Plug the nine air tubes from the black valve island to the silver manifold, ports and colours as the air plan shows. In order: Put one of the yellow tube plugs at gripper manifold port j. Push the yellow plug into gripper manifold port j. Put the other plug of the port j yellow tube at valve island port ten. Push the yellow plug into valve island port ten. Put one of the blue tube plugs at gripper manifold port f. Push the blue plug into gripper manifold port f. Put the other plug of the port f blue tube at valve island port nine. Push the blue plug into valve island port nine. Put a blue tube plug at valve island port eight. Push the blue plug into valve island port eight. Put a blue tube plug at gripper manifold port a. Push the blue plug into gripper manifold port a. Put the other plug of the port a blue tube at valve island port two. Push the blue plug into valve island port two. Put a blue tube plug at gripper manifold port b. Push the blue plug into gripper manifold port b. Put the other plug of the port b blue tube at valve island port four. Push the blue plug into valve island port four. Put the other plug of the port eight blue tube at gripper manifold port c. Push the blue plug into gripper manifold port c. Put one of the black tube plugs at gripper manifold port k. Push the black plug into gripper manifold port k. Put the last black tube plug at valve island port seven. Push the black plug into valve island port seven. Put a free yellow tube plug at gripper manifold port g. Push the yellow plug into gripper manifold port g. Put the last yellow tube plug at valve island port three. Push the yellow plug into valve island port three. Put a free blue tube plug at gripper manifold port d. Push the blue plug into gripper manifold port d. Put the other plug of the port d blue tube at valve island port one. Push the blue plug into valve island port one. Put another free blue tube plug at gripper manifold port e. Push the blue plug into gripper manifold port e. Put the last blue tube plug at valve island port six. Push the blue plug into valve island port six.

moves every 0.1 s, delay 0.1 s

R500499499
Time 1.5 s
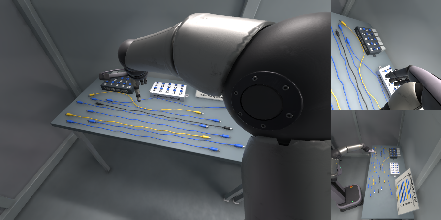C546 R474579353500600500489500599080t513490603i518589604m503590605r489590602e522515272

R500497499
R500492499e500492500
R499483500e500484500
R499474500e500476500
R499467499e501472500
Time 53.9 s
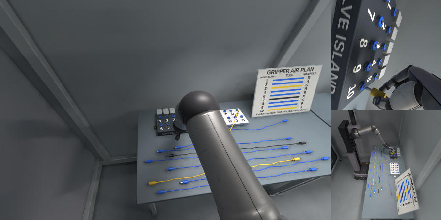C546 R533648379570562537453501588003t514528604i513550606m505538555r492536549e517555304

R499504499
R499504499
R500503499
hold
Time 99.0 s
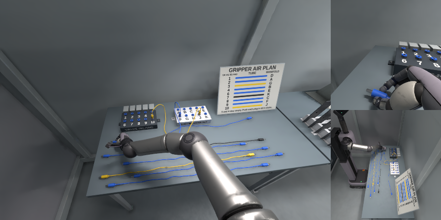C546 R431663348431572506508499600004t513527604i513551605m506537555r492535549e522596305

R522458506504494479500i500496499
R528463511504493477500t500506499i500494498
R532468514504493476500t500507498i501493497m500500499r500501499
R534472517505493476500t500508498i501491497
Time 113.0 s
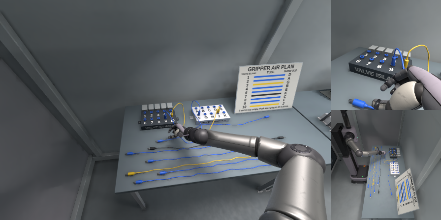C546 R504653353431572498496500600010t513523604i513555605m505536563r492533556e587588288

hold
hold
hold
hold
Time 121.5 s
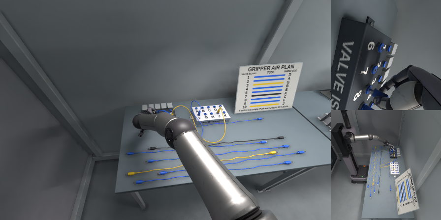C546 R487651386570561536453502588002t513528604i513549605m506538554r492535548e510580304

R500507499
R500506499
hold
hold
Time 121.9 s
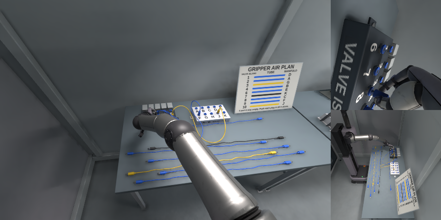C546 R487652386570561536453502588002t512529604i514549605m506538553r492536547e509582304

hold
R501502499t502511497i501488496
R501500499498500501500t501500500i500499500
R502497500496500507500t500498500i500501500
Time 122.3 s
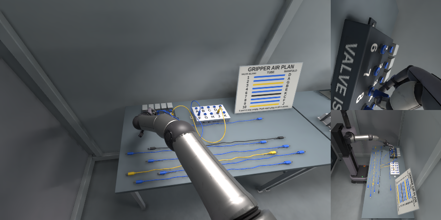C546 R487653386570561536453502588002t512529604i513549605m506538553r492536547e509582304

R503494501493500514500t500497500i500502500
R504491501490501520500t500497500i500503500
R504489501489500523500
R503488501488500524500
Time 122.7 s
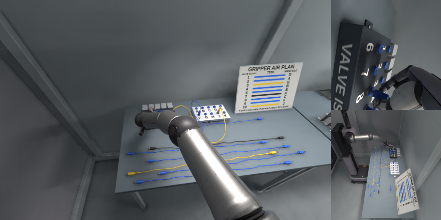C546 R488652386564570532453502588006t512526604i513552606m506538553r492536547e513577305

R503488501489500524500t501499500i500502500m500500502r500498504
R503488501488500525500m500499506r500499504
R503489501488501525500m500500505r500499504
R504489502488501525500m500500502r500499505
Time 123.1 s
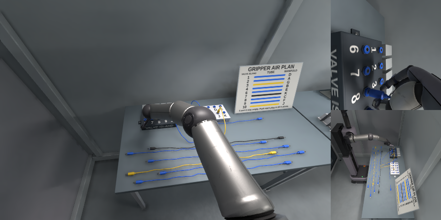C546 R488650386544587522453501588009t512524604i513554606m506537555r492535550e523571308

R504490502489500523500m499500502
R503492501492500517500
hold
Rm500500502r500500501
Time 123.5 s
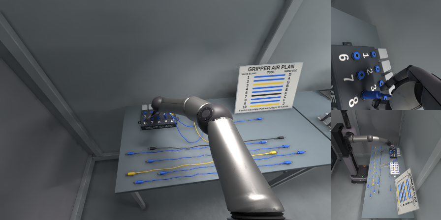C546 R488647386521597511453500588009t513524604i513555606m505537559r492534555e533570309

hold
Rm500500502
Rm500500502
Rt500504500i500494499
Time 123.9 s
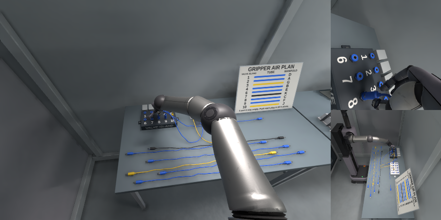C546 R488647386518598509453500588009t513524604i513555606m505537561r492534555e535571310

Ri500493499
R499499499t500504500i500494500
Rt500504500i500497500
Rt500502499
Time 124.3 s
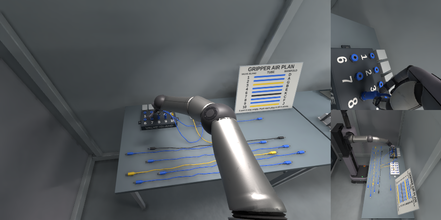C546 R488647386518598509453500588001t513528604i513549606m505537562r492534555e534571310

Rt500507498i501493497m500500499r500500499
Rt500501500i500498500m501500500r499500500
R499500499t500505499i501494498m500500499r500500499
Rt501509497i502490496m500500497r500500497
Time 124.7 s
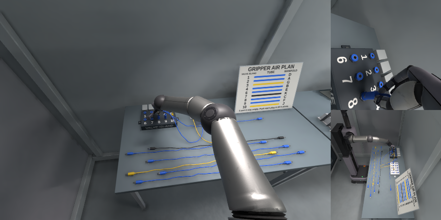C546 R488647386518598509453500588000t513530604i514547605m506537562r491534555e534571310

R499502499t501511496i502488495
R500504498t501512496m500500497
R500509498t501511496m500500497r500500498
R500515498r500500498
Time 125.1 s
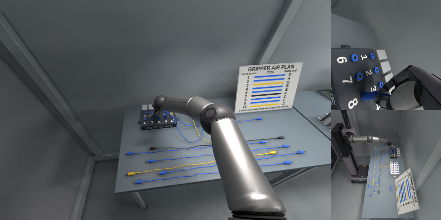C546 R488647387518598510453500588000t513531604i514545605m505537559r492534552e534571310

R501518499m500500497r500500498
R501519499
R501519499m500500498r500500498
R501514499t502510497i502490497m500500498
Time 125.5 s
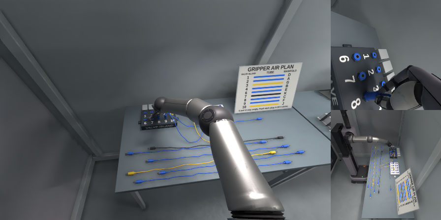C546 R488649388517598510453499588000t511531603i514545604m505537555r492534550e533573311

R500510498t502505499i501495499m500501498r500501499
R500507498m500501500
R500506498
Rm500499502r500500501
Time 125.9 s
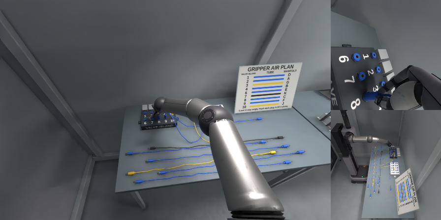C546 R488649387517598510453499588000t511530604i514545605m505538554r492535549e533573311

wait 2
R500503498m500500501r500500501
R500499498t501503499i500498499m500500502r500500502
R498490498t501498500i499504500m500501503r500499504
R496478497t501494500i499508500m500500504r500499505
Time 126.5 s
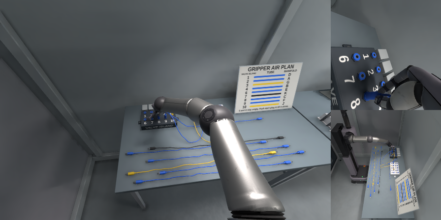C546 R488649387517598510453499588000t512530604i514546605m505537557r492535550e534572310

R493462495500502499500t501494501i499508501m500501503
R494449493501504499500m500500502
R507449488501506498500m500500502
R525456484501507497500
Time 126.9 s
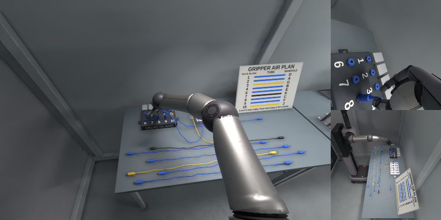C546 R487638385518598509455500589009t512524605i513554606m506537561r492534555e536563309

R544470479501508496500
R557482477501507496500m500499501
R565491475500507497500
R567495475500507497500
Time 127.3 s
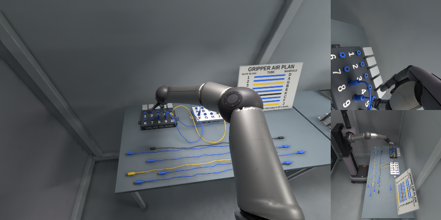C546 R497629381522597509461500592009t512524605i513555606m506537562r492534555e544554306

R566497475500507497500
R563497476500507497500
R556498478500506497500
R548498481500505498500
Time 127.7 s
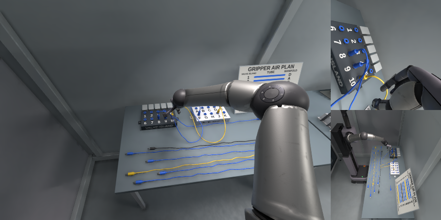C546 R519628373526596508468500595009t512524605i513555606m506536563r492534555e561546299

R532499487
R518499492500502499500
hold
hold
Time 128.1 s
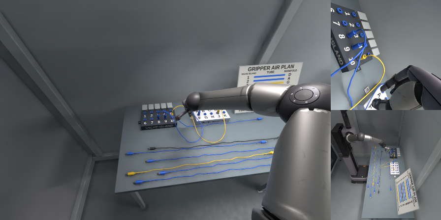C546 R529628369527596507472501596009t512524605i513555606m506536563r492534555e566544296

hold
hold
B499497500
B497488500
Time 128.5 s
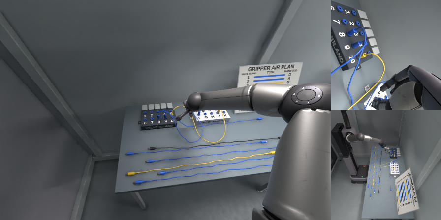C546 R530628369528596507472501596009t512524605i513555606m506536563r492534555e567544295

B495474500
B492460499
B490449499
B488441499
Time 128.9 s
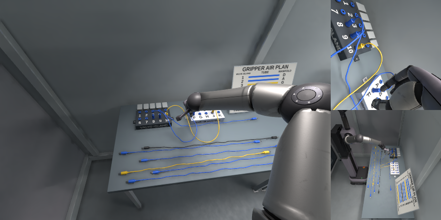C546 R531628369528596507472501596009t512524605i513555606m506536563r492534555e567544295

B487437499
B487437499
B488440499
B489445499
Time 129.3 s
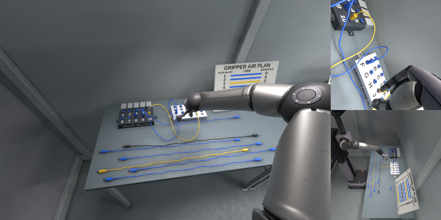C546 R530628369527596507472501596009t512524605i513555606m506536563r492534555e566544296

B490454499
B493466499
B496480499
hold
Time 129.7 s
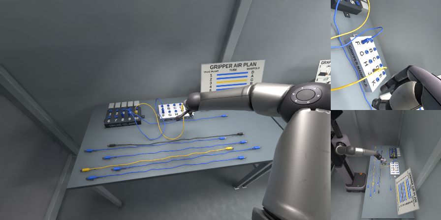C546 R529628369527596507472501596009t512524605i513555606m506536563r492534555e563544296

hold
hold
hold
hold
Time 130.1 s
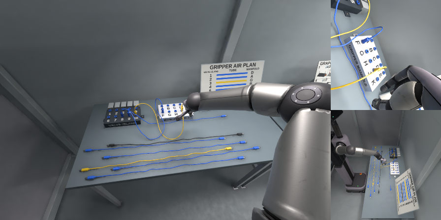C546 R530628369528596507472501596009t512524605i513555606m506536563r492534555e567544296

hold
hold
hold
R512504495500502499500
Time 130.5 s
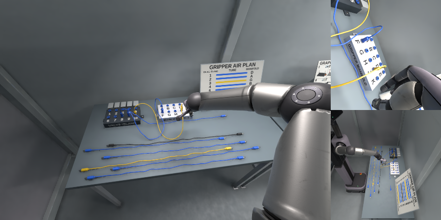C546 R530628369528596507472501596009t512524605i513555606m506536563r492534555e566544295

R527508490501503498500
R543514484501505498500
R553517480501506497500
R559520478501507497500
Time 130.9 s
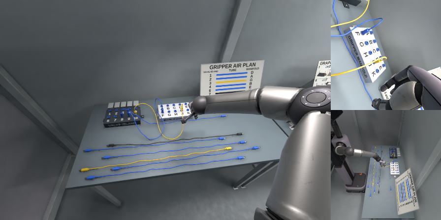C546 R538630366529595507475501597009t512524605i513555606m506536563r492534555e570545294

R562521477501508496500e538514478
R563521477501508496500e538516476
R563523477501508496500e536518475
R559526479501508496500e531520478
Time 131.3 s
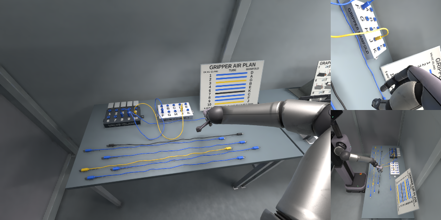C546 R557637360533594505483500599009t513524605i513555606m506536563r492534555e581548287

R552531482501507496500e525524484
R540535487500505497500
R528537492500503498500
R518535496500502499500
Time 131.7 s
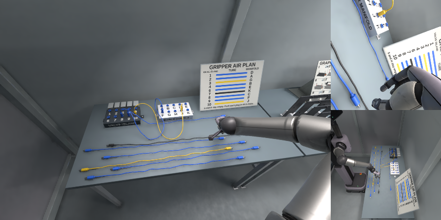C546 R573646355537593504490500599009t512524605i513555606m506536563r492534555e589555282

R510530498
R505520498
hold
hold
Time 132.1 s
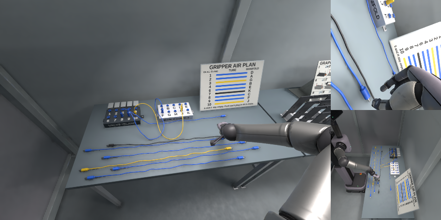C546 R577655354537593503491500600009t513524605i513555606m506536563r492534555e590560283

hold
hold
R493511504501500492500
R488523507501500485500
R490528507502499478500
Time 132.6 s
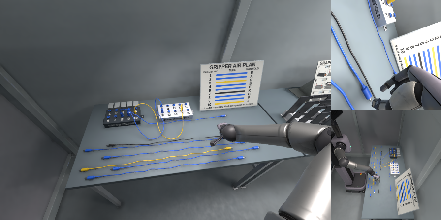C546 R577656354538592503491500600009t512524605i513555606m506536563r492534555e590561285

R497526506502499476500
R503520503503498475500e472519526
R506514500503498476500e476520521
R505509498502499482500e483515514
